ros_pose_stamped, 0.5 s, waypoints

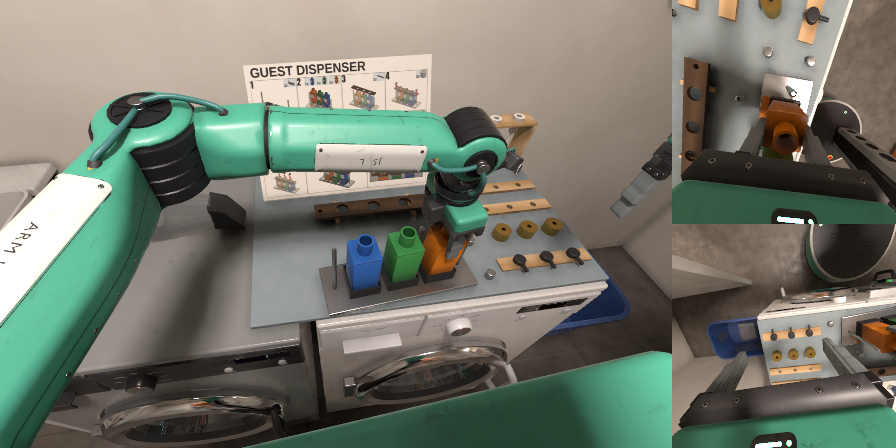R 350 -536 244, 0 0 -100, 0 100 0, 110. L 431 -277 122, 1 -12 -99, -100 -2 -1, 50. Base. Camera 130 -19 568, 64 -13 -76, -20 -98 0
right_pose: {position: {x: 0.3501, y: -0.5361, z: 0.2444}, orientation: {x: 0.000, y: -1.000, z: -0.001, w: 0.001}}
right_gripper: {position: 0.1100}
left_pose: {position: {x: 0.4307, y: -0.2767, z: 0.1217}, orientation: {x: 0.712, y: -0.700, z: 0.045, w: 0.039}}
left_gripper: {position: 0.0497}
base: {forward: 0.0000, left: 0.0000, turn_left: 0.000}

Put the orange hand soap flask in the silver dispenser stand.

right_pose: {position: {x: 0.3503, y: -0.5368, z: 0.2439}, orientation: {x: 0.000, y: -1.000, z: -0.001, w: 0.001}}
left_pose: {position: {x: 0.4311, y: -0.2772, z: 0.1199}, orientation: {x: 0.715, y: -0.697, z: 0.042, w: 0.038}}
left_gripper: {position: 0.0617}
